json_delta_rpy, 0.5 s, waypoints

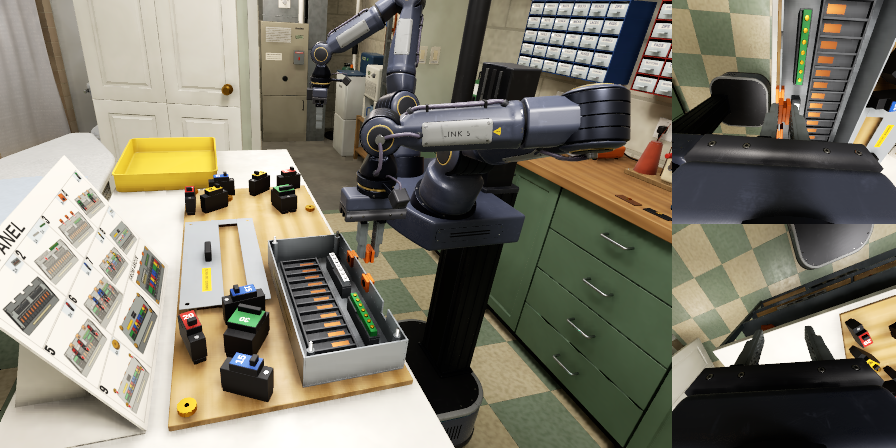R 256 -399 183, -1 0 -100, 27 96 0, 58. L 350 379 137, 0 -1 -100, 100 -3 0, 15. Base. Camera 613 1008 532, -27 -85 -45, -96 27 6

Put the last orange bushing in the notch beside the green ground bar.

{"right": {"position": {"x": -0.1, "y": 0.0, "z": -0.2}}, "left": {"position": {"x": -9.6, "y": 86.7, "z": -31.1}, "rotation": {"roll": 0.4, "pitch": 0.2, "yaw": 2.6}, "grip": 0.00}}
